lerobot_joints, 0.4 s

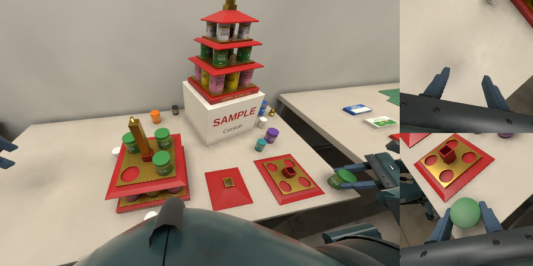R joints 81 117 -105 95 -42 69 -102, 240 -519 782, 33 59 -74, 87 -49 0, 47. L joints 103 84 -92 96 -80 94 -46, 412 457 908, 9 -15 -98, -86 -50 0, 61. Torso joints 266. Base. Head -10 44. Camera 110 -14 1198, 71 -12 -69, -17 -99 0
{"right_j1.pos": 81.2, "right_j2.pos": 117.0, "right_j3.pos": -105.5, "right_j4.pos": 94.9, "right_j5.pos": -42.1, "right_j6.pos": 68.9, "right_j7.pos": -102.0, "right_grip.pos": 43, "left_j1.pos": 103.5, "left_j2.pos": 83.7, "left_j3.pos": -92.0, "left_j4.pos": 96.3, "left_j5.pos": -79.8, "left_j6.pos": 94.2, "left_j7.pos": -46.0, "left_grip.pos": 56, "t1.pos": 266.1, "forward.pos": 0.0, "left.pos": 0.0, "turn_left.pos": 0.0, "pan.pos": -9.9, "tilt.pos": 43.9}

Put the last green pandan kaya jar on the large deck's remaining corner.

{"right_j1.pos": 80.6, "right_j2.pos": 118.2, "right_j3.pos": -99.3, "right_j4.pos": 96.2, "right_j5.pos": -43.1, "right_j6.pos": 72.5, "right_j7.pos": -97.4, "right_grip.pos": 33, "left_j1.pos": 103.4, "left_j2.pos": 83.7, "left_j3.pos": -92.0, "left_j4.pos": 96.3, "left_j5.pos": -79.9, "left_j6.pos": 94.2, "left_j7.pos": -46.0, "left_grip.pos": 56, "t1.pos": 266.5, "forward.pos": -0.1, "left.pos": 0.0, "turn_left.pos": 0.0, "pan.pos": -9.9, "tilt.pos": 44.0}
